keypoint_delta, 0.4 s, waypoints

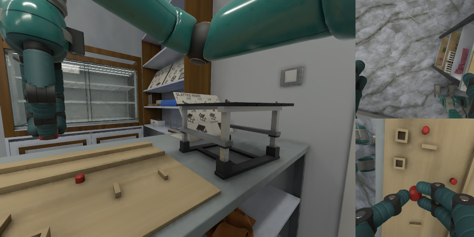R -176 26 168, -2 100 2, -70 -3 71, 8, tips 0 -15 145, 12 10 146, -12 11 146. L -614 -170 -143, -19 97 18, 70 0 71, 126, tips 0 75 145, 12 -74 147, -12 -74 147. Base. Head -46 6. Camera 185, 0 10 100, 100 0 0

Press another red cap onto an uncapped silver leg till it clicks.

R582468541498499508506500492t500508497i500495498m500492497 L500500500500500500500500500 E500501
